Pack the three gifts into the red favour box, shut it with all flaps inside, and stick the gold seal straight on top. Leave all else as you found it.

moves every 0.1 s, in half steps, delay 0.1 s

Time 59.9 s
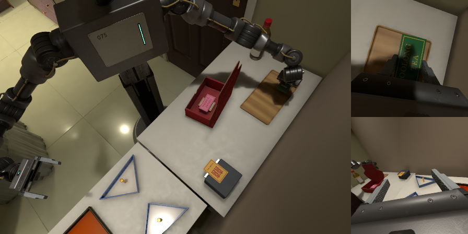C563 R367670277598507481481505402110e293669355 L637747420531587537577500436060e567669437

L501500502
L489500510501506502500
L456500532505528511500
L424500554508548521500
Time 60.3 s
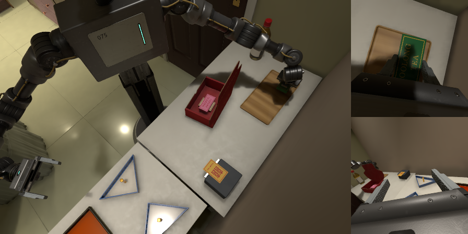C563 R367670277598507481481505402110e293669355 L637747420531588537576500435060e567669438

L406498567509560523500
L403494566506562522500
L402492560504562518500e484462629
L399490553502562519500e490436627
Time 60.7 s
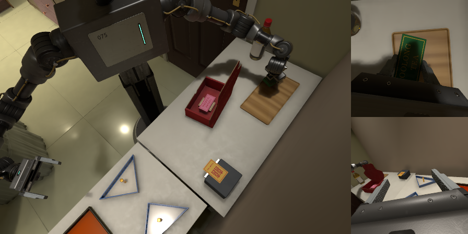C563 R367670278598507481481505402110e293669355 L620747432533590529545512412060e563671462

L399490544500560518500e487428617
L402490536494558516500e473442606
L401486529492558515500e450466604
L395480526491562513500e433474605
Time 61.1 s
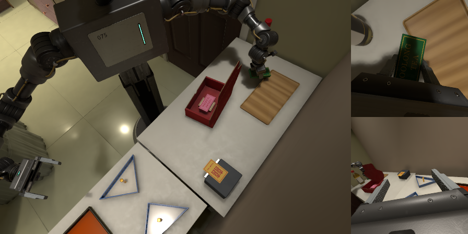C563 R367670277598507481481505402110e293669355 L600745441532594515503515401060e559659486

L390474519488564512500e422478601
L384470513486566513500e403500593
L385466501485566511500e393522578
L385464491485566510500e405514561
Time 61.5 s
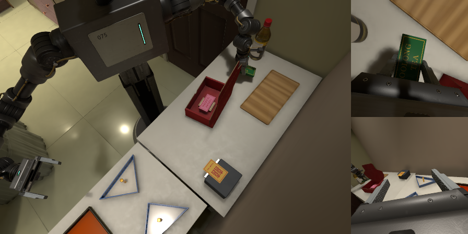C563 R367670277598507481481505402110e293669355 L578740445525597495459506409060e544655506

L386464475485566510500e434500543
L387464463484566512500e458492529
L391468448483566510500e483494510
L398472435484566508500e507500497
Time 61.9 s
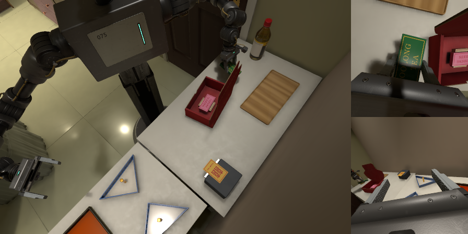C563 R367670278598507481481505402110e293669355 L557733443514596478426495433060e529656516

L403480422483566506500e528514475
L411488412485566505500
L423500404486566502500e567532437
L434514399484566499500e567544422
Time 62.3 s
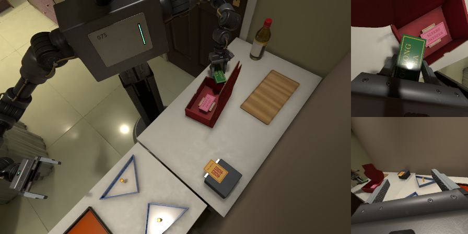C563 R367670277598507481481505402110e293669355 L535728427494593464403486480060e534658513

L447532399482564495500e543568413
L457548401482562491500
L467564407481562487500
L476574416482558484500
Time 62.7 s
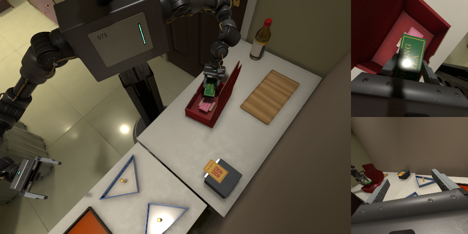C563 R367670277598507481481505402110e293669355 L523733408480589460404490526060e543671496

L486566442486540489500
L494548474493518495514
L500526496
hold
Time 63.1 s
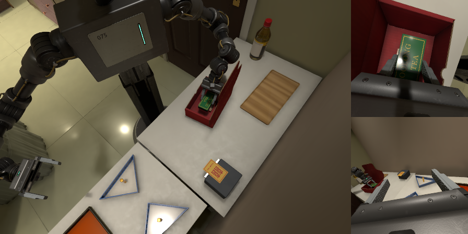C563 R367670277598507481481505402110e293669355 L519746396474587458415500553060e538685486

hold
L500500500
hold
hold
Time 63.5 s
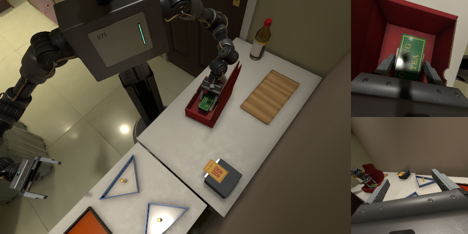C563 R367670277598507481481505402110e293669355 L519747396474587458415501553074e537685486

hold
L498466501
L498430501
L498412501e576436488
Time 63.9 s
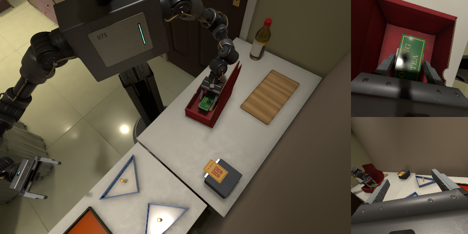C563 R367670277598507481481505402110e293669355 L519745396474587458415500553074e538684486

L496418502e576432488
L496448502e548454490
L498480501
L498498501
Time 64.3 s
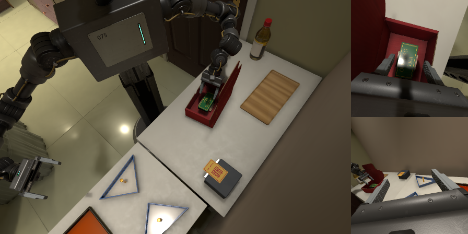C563 R367670277598507481481505402110e293669355 L519730396475587458415501553074e551673484

hold
hold
B499500503
B496500512
